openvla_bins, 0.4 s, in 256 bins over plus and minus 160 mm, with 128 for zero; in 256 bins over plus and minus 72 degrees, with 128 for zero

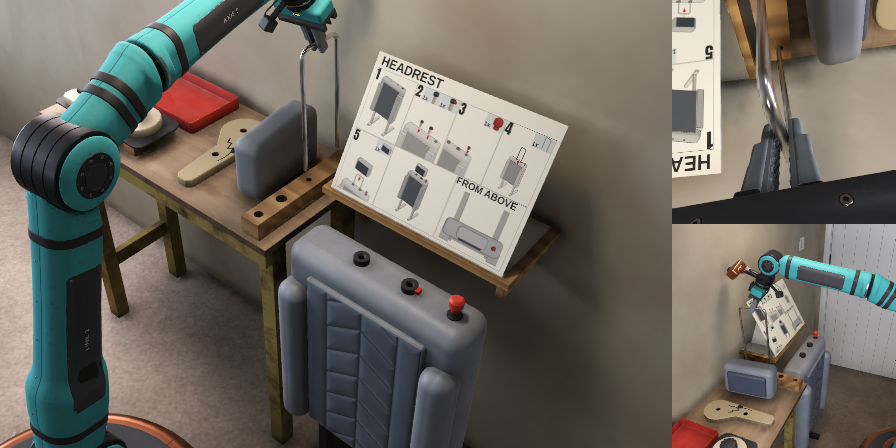R -35 -360 1539, 25 50 82, -82 -34 46, 10. Camera 1864, 1 -76 -65

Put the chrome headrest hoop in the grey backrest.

141 152 57 122 94 111 0
